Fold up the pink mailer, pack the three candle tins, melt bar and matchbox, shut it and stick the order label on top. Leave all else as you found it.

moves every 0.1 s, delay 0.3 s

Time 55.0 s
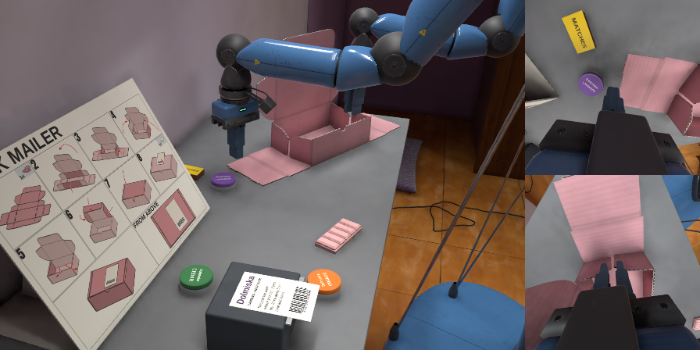C528 R560628578496600498566501425016e641574565 L486629512500600501575500566000e562566487

hold
L500512500
L501524500499499500500
L501527501
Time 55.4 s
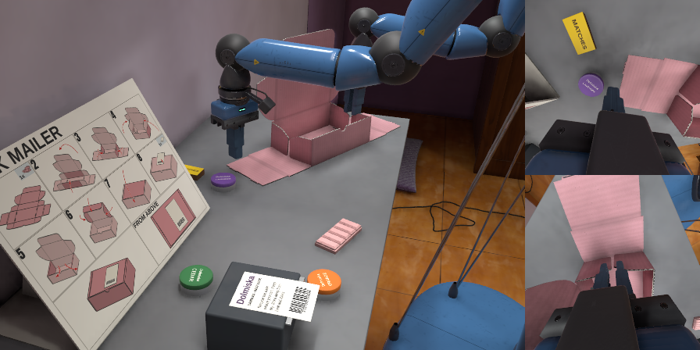C528 R560628578496600498566501425016e641574565 L485629512500600501575500566000e561566488

L502524503500500500500
L503518503
L503513503
L503507504
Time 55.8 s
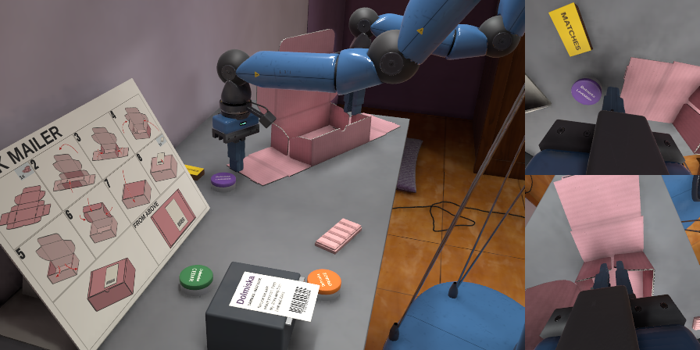C528 R560628578496600498566501425016e641574565 L486638512500600500575500566000e561565488

L503503504
L502501503
L502501502
L502499501
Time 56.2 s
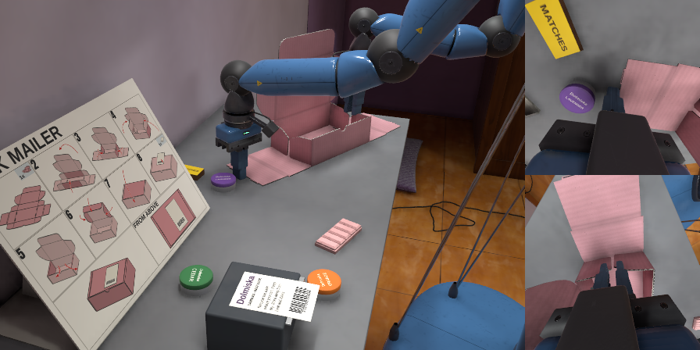C528 R560628578496600498566501425016e641574565 L488643514500600500575500566000e561565489

R504511498 L502495501
L502492502
L503489502
L504487503
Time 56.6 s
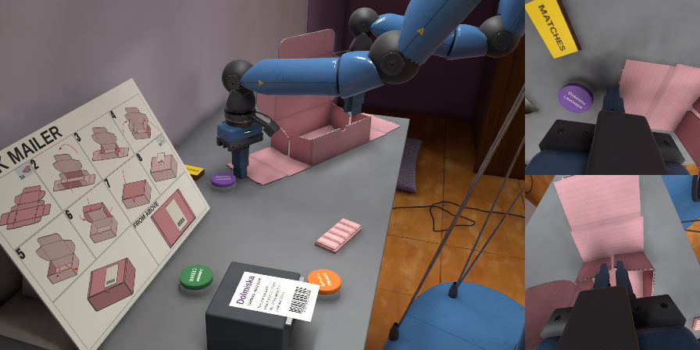C528 R560628578496600498566501425016e641574565 L488643514499600500575501566000e561566489

L505485505
L507484507
L510483509
L513484511
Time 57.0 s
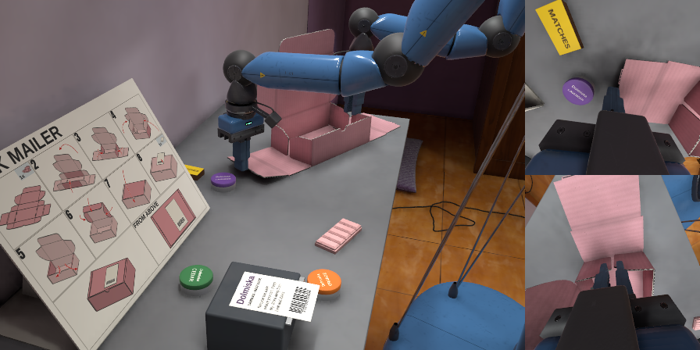C528 R560628578496600498566501425016e641574565 L489637515499600500575501566000e563567488

L512487511
L504490504501500497500
L495495496503501496500
L487507489505501495500
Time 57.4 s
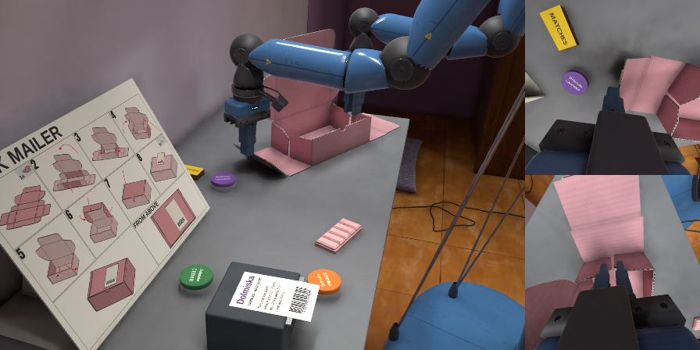C528 R560628578496600498566501425016e641574565 L492629518499600500575501567000e567568489

L484520486505500493500
L487527490505500494500
L492528495504500496500
L497518498
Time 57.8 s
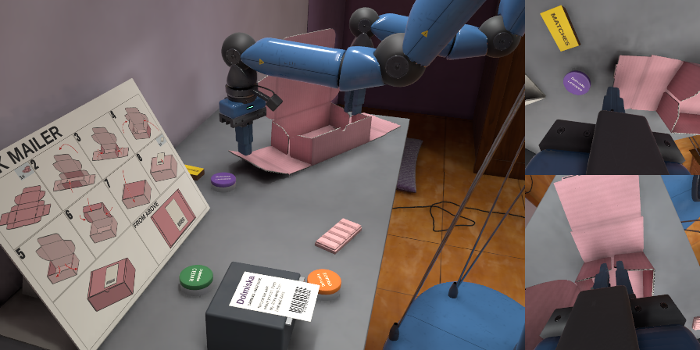C528 R560628578496600498566501425016e641574565 L490630516505600505575493566000e563567488

hold
hold
hold
hold
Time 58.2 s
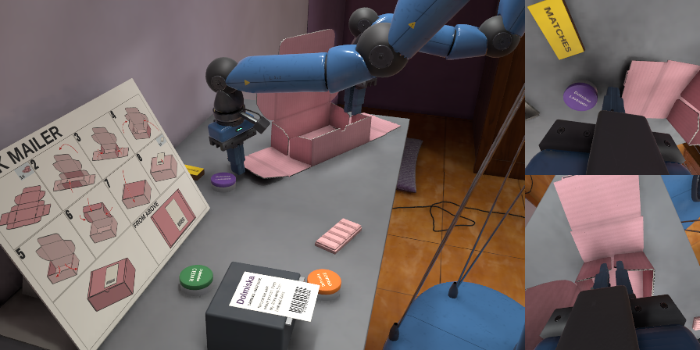C528 R560628578496600498566501425016e641574565 L487640513511599509574486565000e555562487

L501506502
L503510503
L503507504501500499500
L503501504502500498500
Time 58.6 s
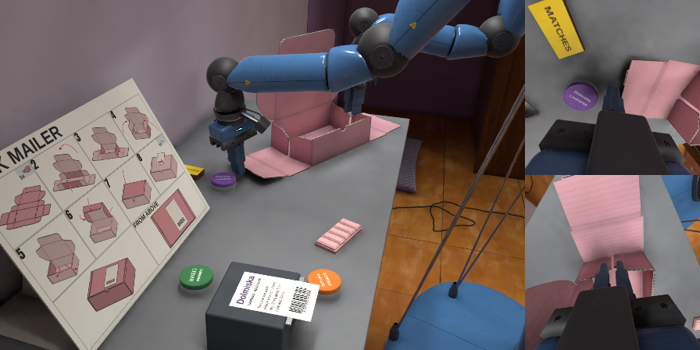C528 R560628578496600498566501425016e641574565 L487640513510599509574486565000e555562487

L503495504505500495500
L504490504507500491500
L507488506509500489500
L510487509510500488500
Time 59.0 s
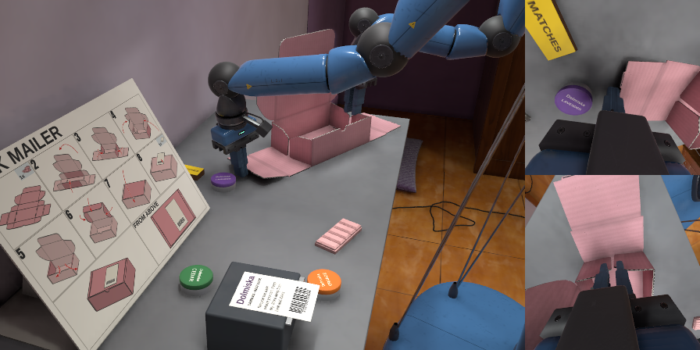C528 R560628578496600498566501425016e641574565 L489642515513599511574483565000e555562488

L512488511510500488500
L514490513509500490500
L515493514505500494500
L515496513
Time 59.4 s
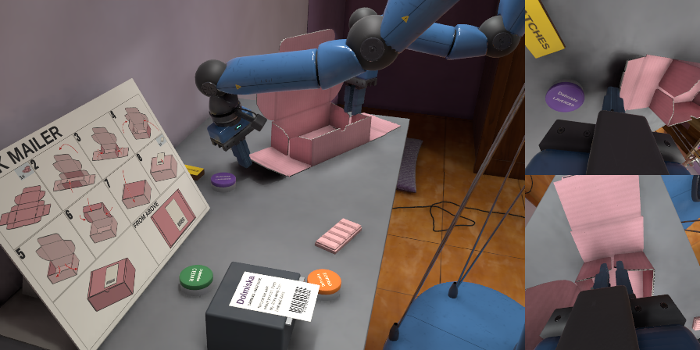C528 R560628578496600498566501425016e641574565 L492636517528593525569462561000e550558486

L514502512
L511507510
L510512509
L510513509500500500500
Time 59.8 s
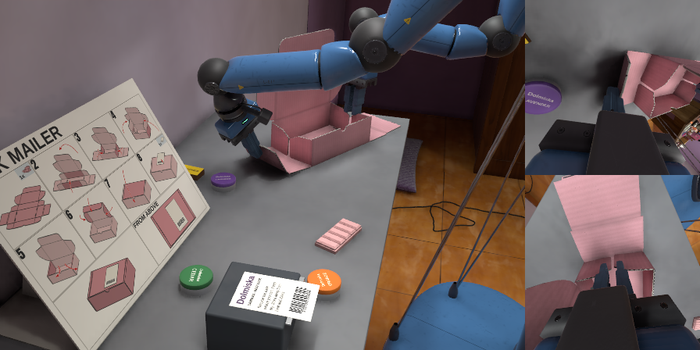C528 R560628578496600498566501425016e641574565 L498633523535589531566454559000e552559486

L509505508
L506492507
L507486507
L508486508
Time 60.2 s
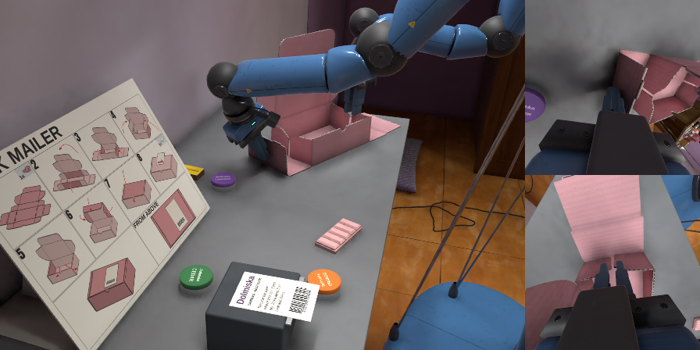C528 R560628578496600498566501425016e641574565 L501636526534589530567454559000e555562487

L506492506
hold
L500501501500500500500
hold
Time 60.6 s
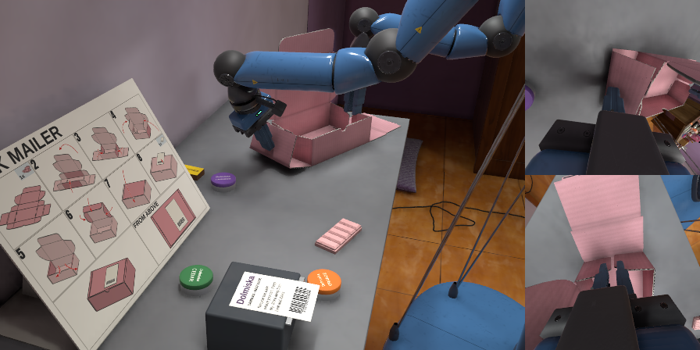C528 R560628578496600498566501425017e641574565 L505630529534589530567455559000e559564488

hold
hold
L499500500503500496540
R504512498501500499500 L499500500506500492500
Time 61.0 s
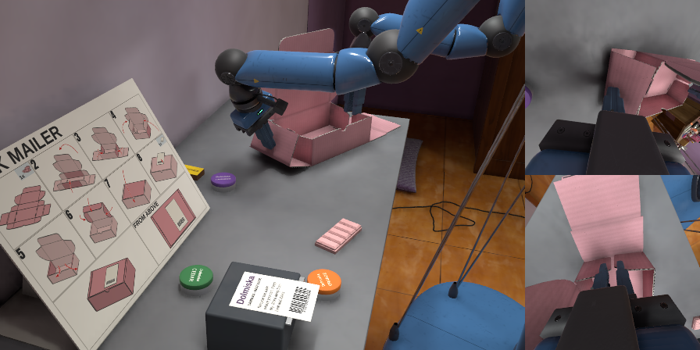C528 R560628578496600498566501425017e641574565 L505630529534589530567455559000e560565488

R503511499502500500500 L501501502509500490500
R503511499504500502500 L504501504510500489500
R503510499505500503500 L508499508508500490500
R503510499506500503500 L513496512506500492500
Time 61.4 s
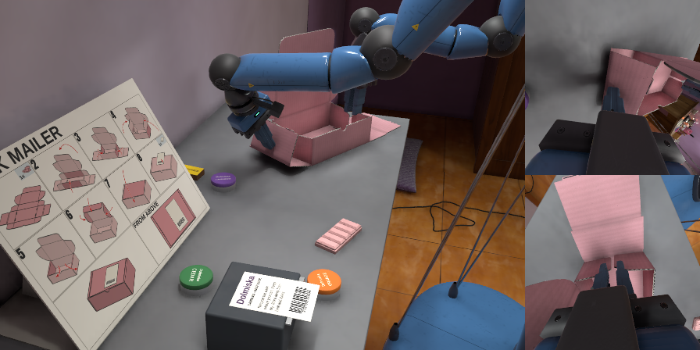C528 R561628578495600499566502425017e641574565 L505630529540584536563446556000e557563487

R503510500506500503500 L515495515502500497500
R503510500505500503500 L515496514498500502500
R503510500504500503500 L515499514494500507500
R503510500503500502500 L513501512491500510500
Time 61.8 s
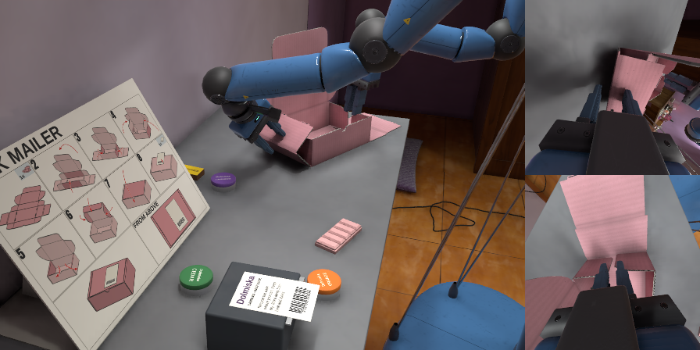C528 R560628578489599506566512425017e645575564 L509629532550574545555433549040e552560487

R503510500502500500500 L508501508
L503503503497500502500
hold
hold
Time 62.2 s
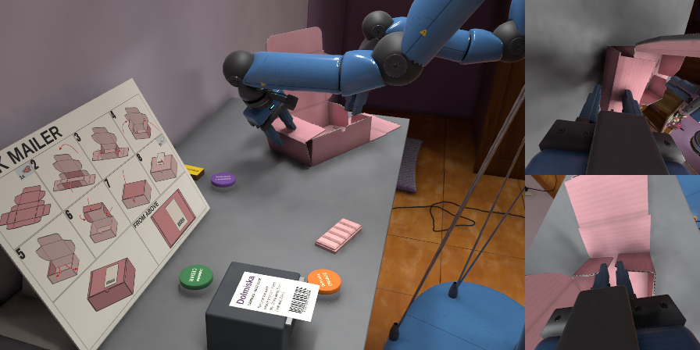C528 R560627578484598511564519426016e649576562 L515627538542582538562443554040e563566489

L504503505497498508500
L507502509495496516500
L507503511496496519500
L505504511497496519500
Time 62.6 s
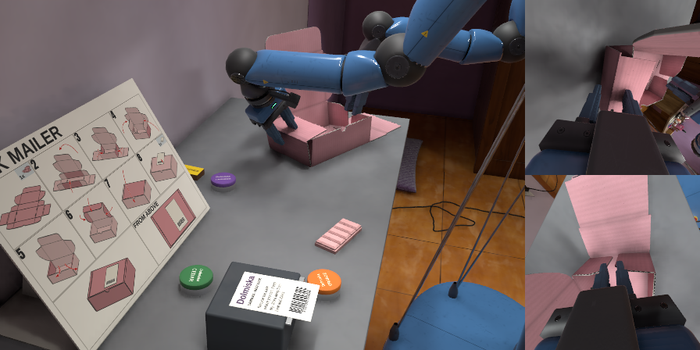C528 R560627578484598512564519426016e649576562 L515627538541583537562445555041e564567489

L503508510497495519500
L502512509498496519500
L501516510498497519500
L499520511498497519500
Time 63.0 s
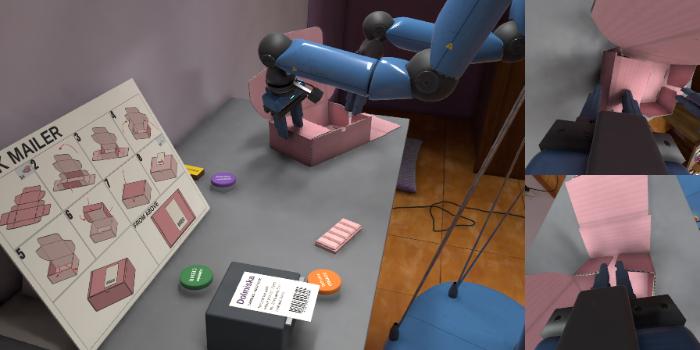C528 R560627578484598512564520426016e649576562 L518626542515593534571466562040e578573487

L498525510499497519500
R500511501 L496529510500498519500
R496503503499500499500 L495504503500500499500 B500500500
R495504503499500499500 L496505501498500491500
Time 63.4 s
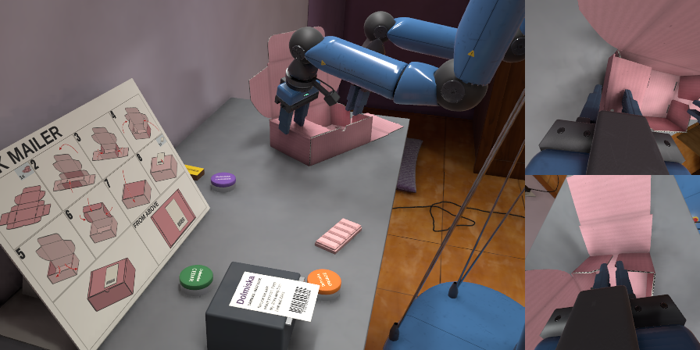C528 R561627577483598513564521426015e649576562 L518624543487593534575487565039e590576483

hold
hold
L500506498
hold
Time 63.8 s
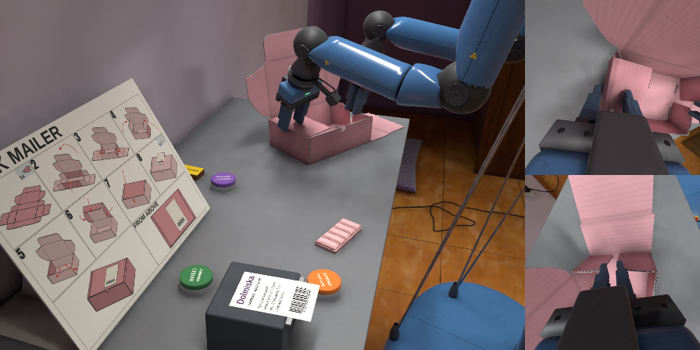C528 R560627578483598512564520426016e649576562 L517624545486593535575487564041e592577482

L499507497499500498500
R500506500 L498508494499502490500
R500506499 L498510490499504484500
R501507498501499499500 L498511488499504482500
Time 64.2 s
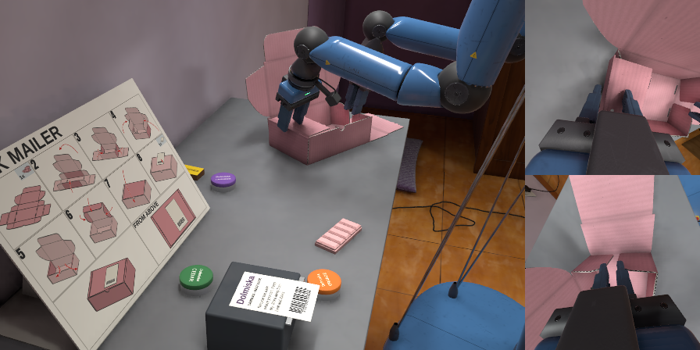C528 R560627578483598512564520426017e649576562 L517624545485592535575487565041e592577482

R501508498 L498511487499504481500
R502509498 L497510488500504481500
R502510498500500499500 L497510488500504482500
R503511498 L498510488499504482500
